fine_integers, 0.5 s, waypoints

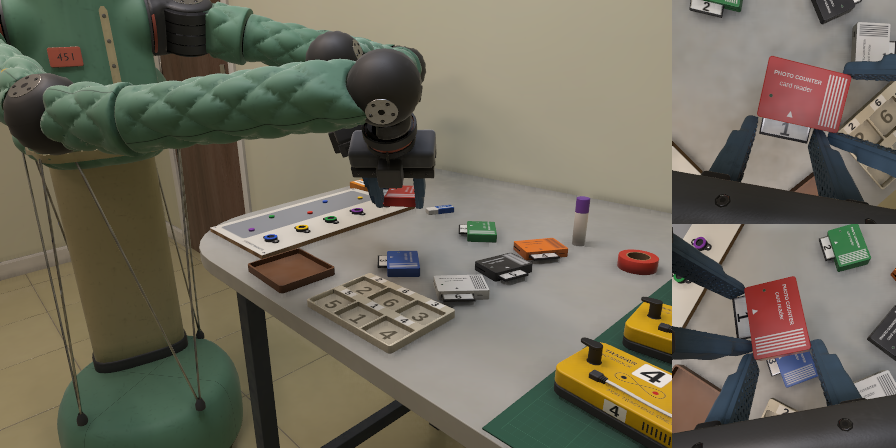R 846 355 919, -42 38 -82, 67 74 0, 49. L 782 361 917, 21 22 -95, 74 -67 1, 48. Camera 1453 -57 1141, -84 42 -33, 46 88 -5
84622,35491,91853,-9201,-23887,-2917,4884,78238,36065,91750,-27324,-12120,-4392,4772

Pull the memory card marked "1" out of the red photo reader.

84645,35347,91863,-9203,-23876,-2923,3556,77891,35754,91750,-27396,-12000,-4383,2872
